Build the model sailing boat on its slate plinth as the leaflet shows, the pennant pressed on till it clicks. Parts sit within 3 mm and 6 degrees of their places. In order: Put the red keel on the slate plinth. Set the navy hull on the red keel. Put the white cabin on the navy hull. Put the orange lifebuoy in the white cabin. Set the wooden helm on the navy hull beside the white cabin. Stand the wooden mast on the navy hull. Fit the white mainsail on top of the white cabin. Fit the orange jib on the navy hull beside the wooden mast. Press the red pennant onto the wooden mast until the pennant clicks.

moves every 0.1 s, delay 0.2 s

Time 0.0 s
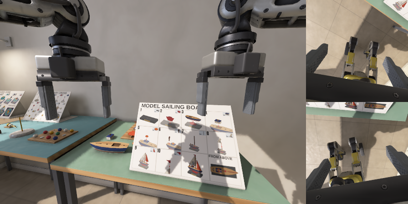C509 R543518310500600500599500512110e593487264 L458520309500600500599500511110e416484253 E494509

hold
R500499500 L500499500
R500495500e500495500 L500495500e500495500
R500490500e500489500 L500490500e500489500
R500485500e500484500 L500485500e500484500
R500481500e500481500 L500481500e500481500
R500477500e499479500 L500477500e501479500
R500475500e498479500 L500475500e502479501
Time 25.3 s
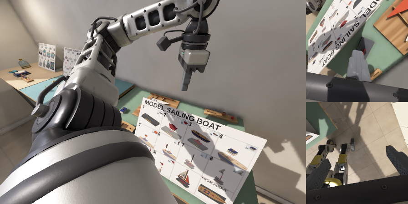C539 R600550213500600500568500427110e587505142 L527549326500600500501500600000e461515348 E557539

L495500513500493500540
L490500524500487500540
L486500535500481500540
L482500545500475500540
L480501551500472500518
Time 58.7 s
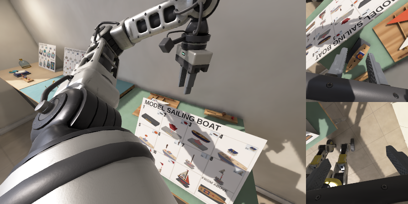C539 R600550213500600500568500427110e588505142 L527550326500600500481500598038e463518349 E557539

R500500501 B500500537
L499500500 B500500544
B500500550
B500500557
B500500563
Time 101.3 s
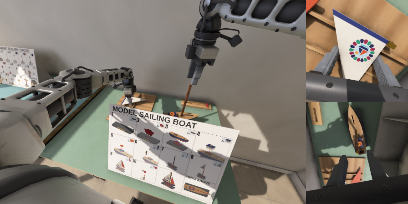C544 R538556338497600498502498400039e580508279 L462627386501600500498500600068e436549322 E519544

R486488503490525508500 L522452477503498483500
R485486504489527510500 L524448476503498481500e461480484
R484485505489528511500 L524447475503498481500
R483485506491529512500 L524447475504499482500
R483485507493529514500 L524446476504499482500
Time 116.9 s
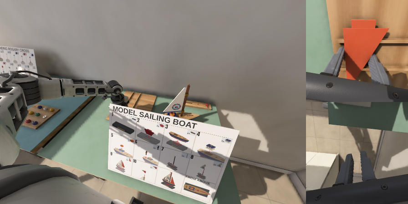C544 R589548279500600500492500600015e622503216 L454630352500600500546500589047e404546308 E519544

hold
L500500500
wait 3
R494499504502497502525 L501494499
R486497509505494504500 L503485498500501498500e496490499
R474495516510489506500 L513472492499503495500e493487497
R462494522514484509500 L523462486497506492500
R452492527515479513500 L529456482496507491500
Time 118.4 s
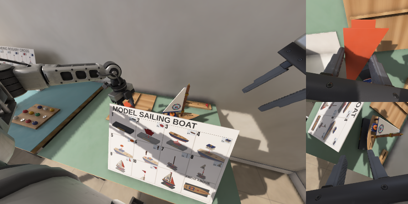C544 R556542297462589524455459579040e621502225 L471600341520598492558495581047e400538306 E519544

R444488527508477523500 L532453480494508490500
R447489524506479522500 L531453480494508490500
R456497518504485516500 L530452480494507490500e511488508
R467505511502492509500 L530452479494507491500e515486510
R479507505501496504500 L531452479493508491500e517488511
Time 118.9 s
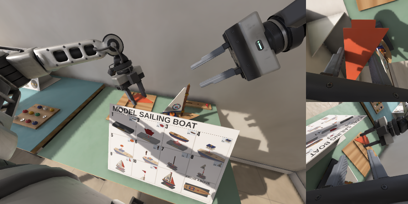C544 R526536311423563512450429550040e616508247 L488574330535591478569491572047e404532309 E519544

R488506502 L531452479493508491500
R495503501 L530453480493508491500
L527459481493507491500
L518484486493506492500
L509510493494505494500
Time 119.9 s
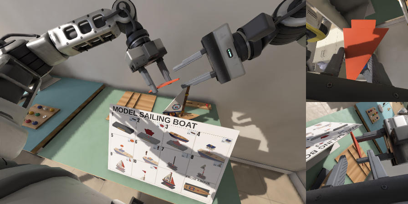C544 R518539313419558508451426546040e612512256 L509549315549574454579485559047e417529317 E519544

R493504501
R488508501
R485511502
R485510502
R487508502
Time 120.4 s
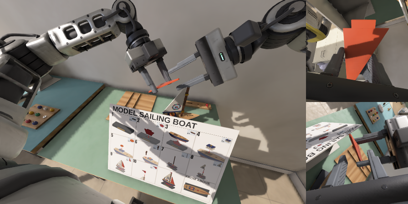C544 R514541314419558508451426546040e611512258 L509549315548574454579485559047e417529317 E519544

R490506501500500499500
R494504501
R498502501500500500500
hold
hold
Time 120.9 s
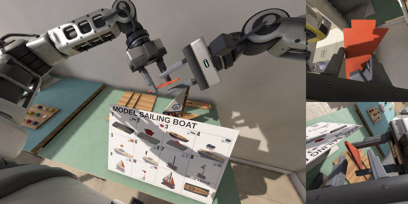C544 R509545314420559508451426546040e607512262 L509549315548574454579485559047e417529317 E519544

R500499500500500500460
hold
hold
hold
hold
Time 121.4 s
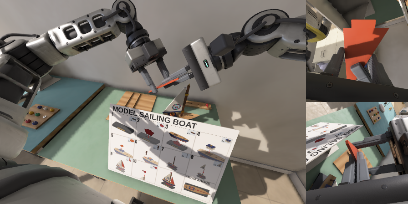C544 R509545314420559508451426547002e607512262 L509549315548574454579485559047e417529317 E519544

hold
L500501500500500500522
hold
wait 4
L498497502
L495492505
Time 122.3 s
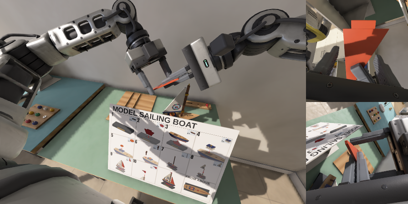C544 R509545314419559508451426546002e607512262 L509549315548574454579485559069e417529317 E519544

R503501499499501499500 L488487508501500501500
R508501497498502498500 L479485511503500504500
R518500494496504497500 L466489511508499509500e486486491
R530501491494507495500 L452499507515498516500e478482485
R540502487492510492500 L443506504519497520500
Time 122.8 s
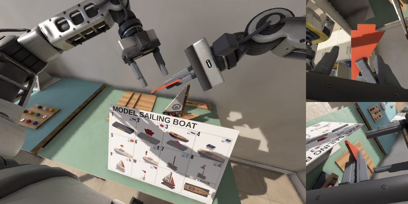C544 R511545314421561509451428549002e608511261 L501544320545578457580486559069e415526316 E519544

R547503486489512491500 L440508503520497522500
R548507490487514491500 L443508504519497522500
R545513497486514491500e507491480 L450507504516498520500
R538521506486513491500 L461505503512499515500
R529528516486514492500 L475503502508499510500
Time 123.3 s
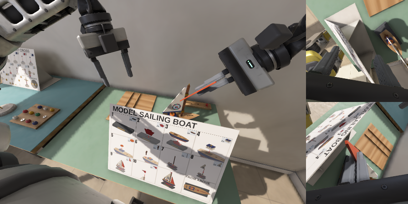C544 R537549308434575512456450574002e617506244 L468547322510599492580497560069e400520305 E519544

R522534524485514493500 L487502501504499506500
R517539531485514494500
R513541536485514495500 L499500500
R511542537485514495500
R511541535486514496500 L500500500
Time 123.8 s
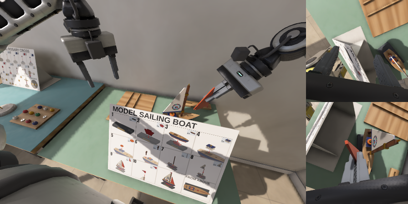C544 R548565320446584505472476593002e613507252 L461548323500600500579500561069e398520303 E519544

R510540532487513498500
R507533523490509499500
R503523511495504499500
R501512504
R500504501
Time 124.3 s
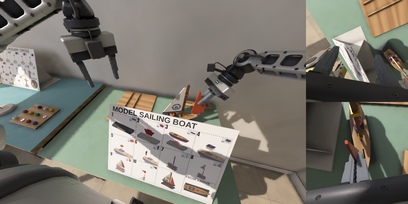C544 R553586335450586496492500600002e600518270 L461548323500600500579500561069e398520302 E519544

hold
hold
hold
R498501501500501500500
R495503502
R491505504
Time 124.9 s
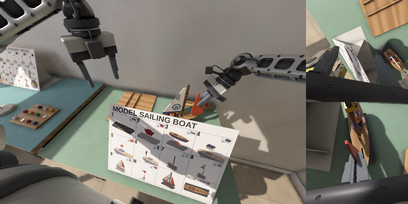C544 R553588336450587496492500600002e599520272 L461548323500600500579500561069e398520303 E519544

R488506505
R490506504
R495506502
R498505501
R500505501
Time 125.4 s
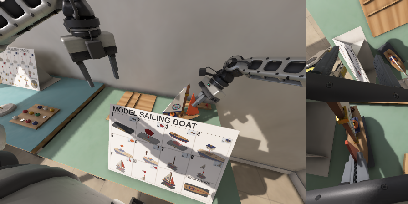C544 R548591338450587496493500600002e596522274 L461548323500600500579500561069e398520303 E519544

R500504500
R500505499
R499504499
hold
hold
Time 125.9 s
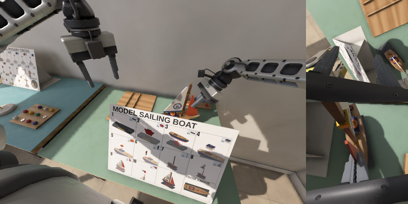C544 R549592338451587497493500600002e596522275 L461548323500600500579500561069e398520303 E519544

hold
R497502499
R496501498
R496501499
R499501501500501501500
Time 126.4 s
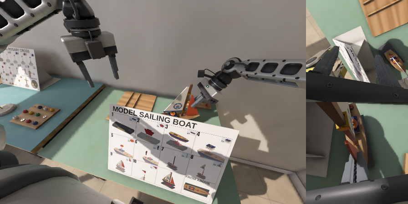C544 R548592338451587496493500600002e596522275 L461548323500600500579500561069e398520303 E519544

hold
R501500500
R502500500
R503500500
hold
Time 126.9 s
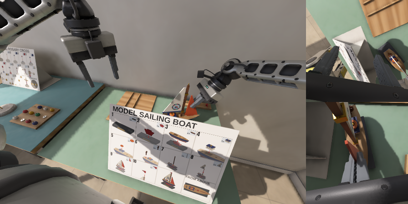C544 R548593338450587497493500600002e596523275 L461548323500600500579500561069e398520303 E519544

R502500499
R501500499
R500501499
R500501500
R500500501
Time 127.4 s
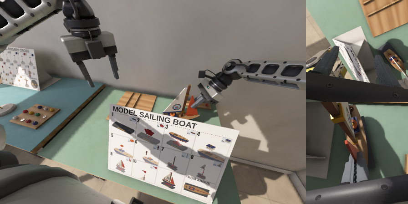C544 R548593338450586497493500600002e597523274 L461548323500600500579500561069e398520303 E519544

hold
R500500501
hold
hold
hold
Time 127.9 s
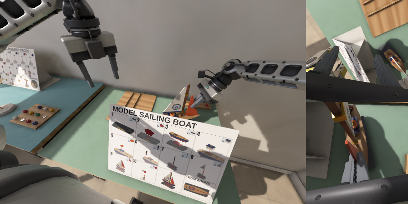C544 R548593338450586496493500600002e596523275 L461548323500600500579500561069e398520303 E519544

hold
hold
R501503500
R501505500
R500506500
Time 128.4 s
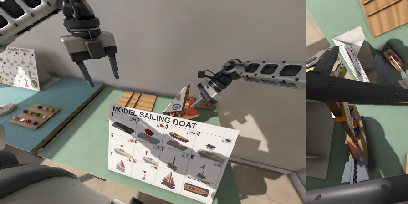C544 R548593338450586497493500600002e596523275 L461548323500600500579500561069e398520303 E519544

R500505500
R500503500
R500503500500500499513
hold
hold
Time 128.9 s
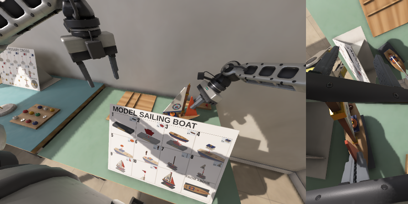C544 R548595338450586497493500600002e596524275 L461548323500600500579500561069e398520303 E519544

hold
R500499500
R502496500
R504493500
R507486501
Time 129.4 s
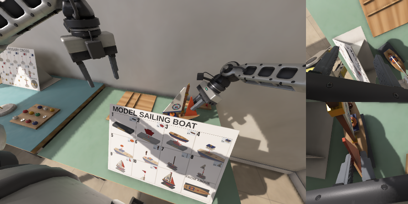C544 R548595338451587497493500600015e596524275 L461548323500600500579500561069e398520303 E519544

R511480501
R514475500500499500500
R516474498500497500500
R517476492500491498500
R516479485500483497500
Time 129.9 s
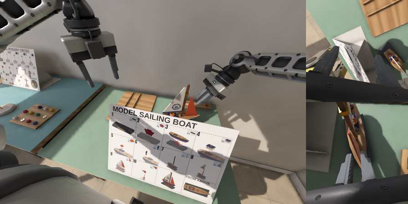C544 R554585338451587496492500600015e598520273 L461548323500600500579500561069e398520303 E519544

R514482478501475495500e500487496
R514486474502471494500e501485494
R515487472503469494500e503484492
R515487472503468495500
R515487472504468495500
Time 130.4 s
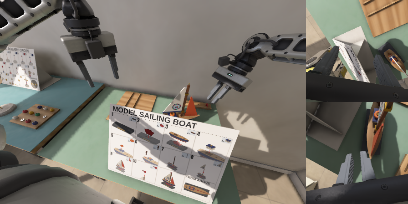C544 R563575328463591480453500588015e600513270 L461548323500600500579500561069e398520303 E519544

R515486473504468496500
R515486474505469496500
R515487475505469497500
R515486475506468497500
R514486475506468498500
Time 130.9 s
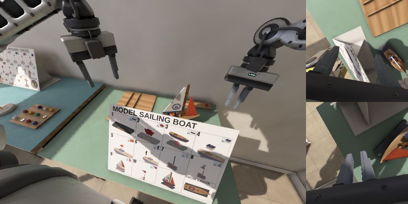C544 R571567313486595473411500545015e604506262 L461548323500600500579500561069e398520303 E519544

R514486475506469499500
R514487476506469500500e515494472
R513487476506469501500
R512486476506468501500
R512486476505468502500
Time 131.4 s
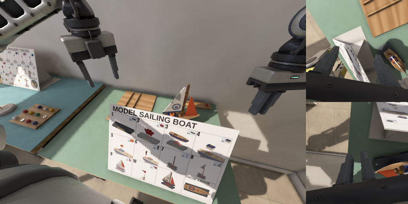C544 R580559298503599483402500480015e614501245 L461548323500600500579500561069e398520303 E519544

R512486476505469503500
R512486477505469504500
R511486477504469504500
R510488479503472504500e509509470
R508490482503477503500
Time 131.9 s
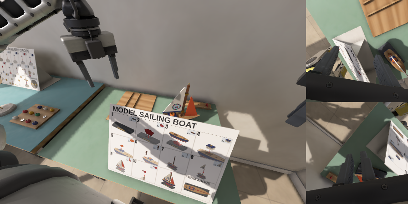C544 R586552286504600495426500432015e621505230 L461548323500600500579500561069e398520303 E519544

R505493487502484502500
R503496493500490502500
R501498497500495501500
hold
R500500500
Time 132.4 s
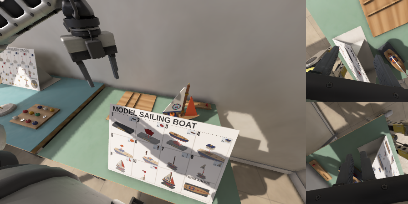C544 R589548279500600500452500412015e625510219 L461548323500600500579500561069e398520303 E519544

hold
B498500500
B490500500
B476500500
B464500500
B461500500
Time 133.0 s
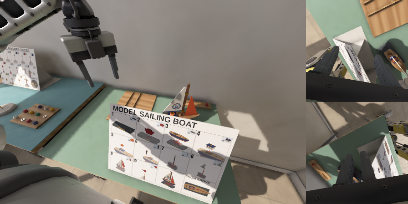C544 R589548278500600500453500412015e625510218 L461548322500600499579501561069e397520302 E519544

B469500500
B485500501
L501501503500500500500 B498500505
B502500515
B502500527
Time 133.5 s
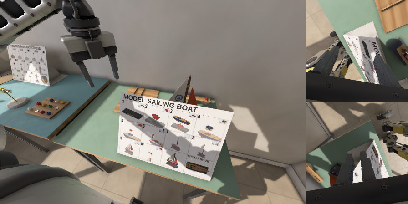C543 R589548279500600501453501412015e625510219 L461547323500600500579500561069e398521304 E519544

R499499499 B501500538
L499500500 B500500548
L499501501 B499500557
R499500501 B499500565
L499500499 B500500570
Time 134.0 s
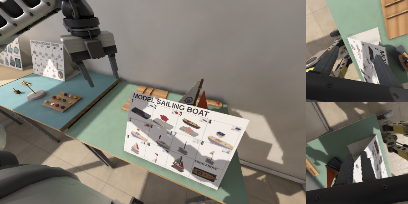C544 R589548279500600500453500412015e625510218 L461547323500600500579500561069e397520303 E519544

B500500574
B500500576
B500500577
B500500575
B500500571
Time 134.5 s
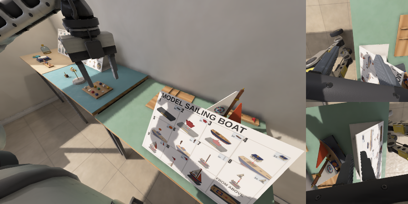C544 R589548279500600500453500412015e625510219 L461548322500600500579500561069e397521302 E519544

B500500566
B500500560
B500500551
B500500542
L501500500 B500500531
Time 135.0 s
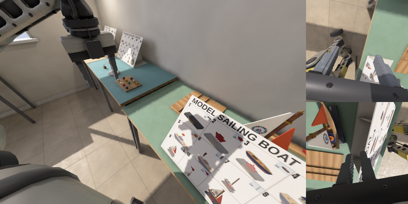C544 R589548279500600500453500412015e625510219 L461548322500600500579500561069e397521302 E519544

R501500499 B500500520
hold
R501500499 L501500500
hold
hold
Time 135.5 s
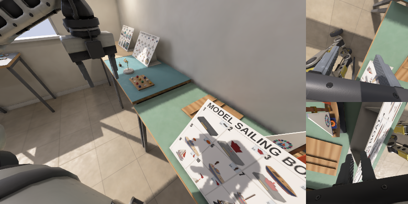C544 R589548279500600500453500412015e625510218 L461548323500600500579500561069e397521302 E519544

hold
E498500
E486499
E462498
E431496
E399494
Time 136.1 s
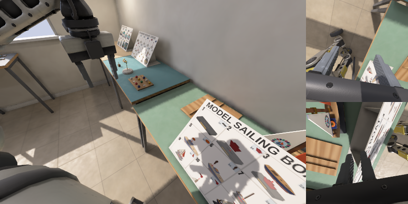C544 R587548281500600500456500410015e625510222 L458548321500600500577500563069e395521299 E517543

E373492
E356491
E349490
E354491
E369492
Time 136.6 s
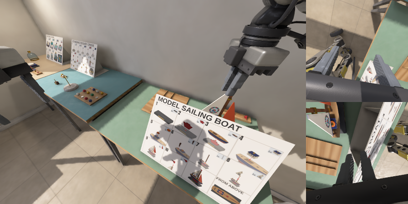C542 R550548318500600500507500400015e612511285 L418548287500600500535500594069e375521237 E487542

E393493
E425495
hold
hold
hold
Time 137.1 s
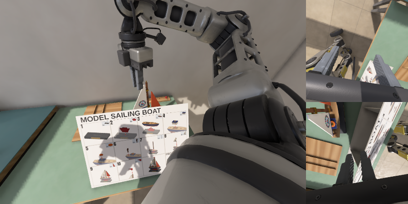C539 R484549328500600500568500426015e552512343 L400549222500600500469500595069e398522155 E448539

hold
hold
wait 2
R502500506500499500518
R505500515501497499500
R510500528501495499500
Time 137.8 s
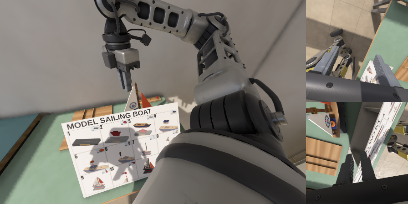C539 R477549327500600500572500431015e545512345 L401549216500600500463500593069e403522149 E445539

R513500540501493499500
R517500550502491498500
R519501556503489498500
R519504557503489498500
R518508555504489498500e510506498
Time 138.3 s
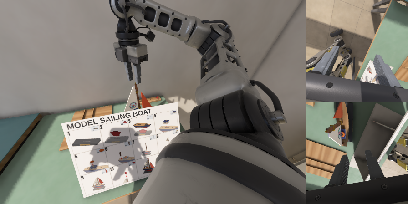C539 R483549345502600502579500439033e551517346 L401549216500600500463500593069e403522149 E445539

R517514552504489498500
R516520549504489499500
R515529546503488499500
R513536542503488499500
R512542539504489499500
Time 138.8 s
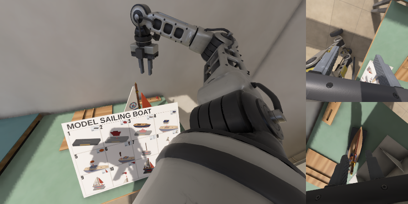C539 R493555374504600508590500457033e556522345 L401549216500600500463500593069e403522149 E445539

R511547536505489499500
R510549535504489499500
R510550535504489499500
R509550535504489500500
R510550535504489500500
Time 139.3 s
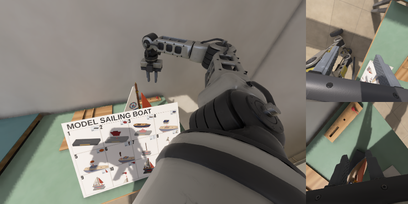C539 R500579395504599514597500477033e557528345 L401549216500600500463500593069e403522149 E445539

R510550535504489500500e482506506
R509550534504489501500e477506507
R507545531504490501500e476512507
R506538527503491500500
R504527519502493501500
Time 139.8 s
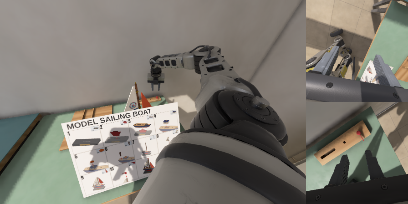C539 R506606414501598521600500498033e549532348 L401549216500600500463500593069e403522149 E445539

R502516511502496501500
R501507505
hold
hold
R499500500
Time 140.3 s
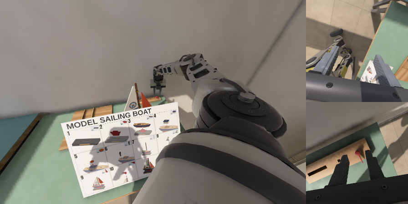C539 R509619423498597524600500508033e540538350 L401549216500600500463500593069e403522149 E445539

R500501500
R500503500
R500506500
R500512500
R500517499
R500517499
